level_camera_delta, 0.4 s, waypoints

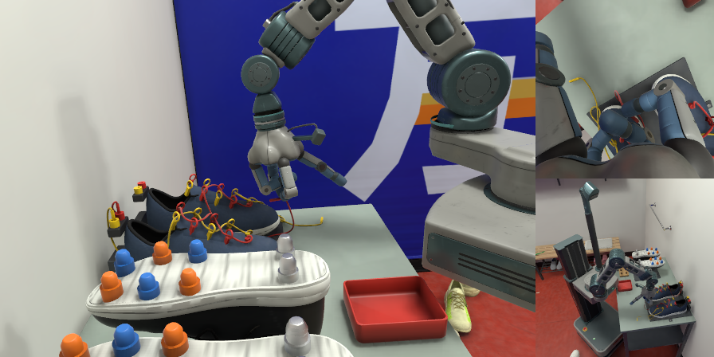R 14 339 769, 12 99 -7, -96 10 -26, 83, tips 0 -126 136, 7 0 131, 0 -23 98, -8 0 130. Base. Camera 433, -2 34 94, 100 7 0

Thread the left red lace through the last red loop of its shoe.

R408447491493557502500t500500500i496500497m500500500r507500493 B500500500
